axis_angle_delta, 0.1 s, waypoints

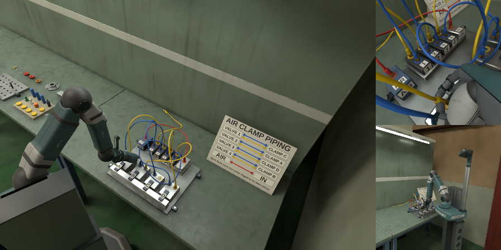R 182 -440 81, 67 -32 -67, -68 -64 -37, 0, tips 10 36 105, 19 54 109, 7 46 62. Base. Camera -627 -119 1156, 54 -48 -70, -59 -80 9

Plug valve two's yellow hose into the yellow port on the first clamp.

position: -0.1 0.0 -0.2; rotation: 0.99 0.08 -0.08 3.1; gripper: 0.1; thumb: 0.8 1.9 -1.0; index: 0.5 -2.1 -1.9; middle: 0.0 0.0 0.0
base: -0.1 0.0 0.0
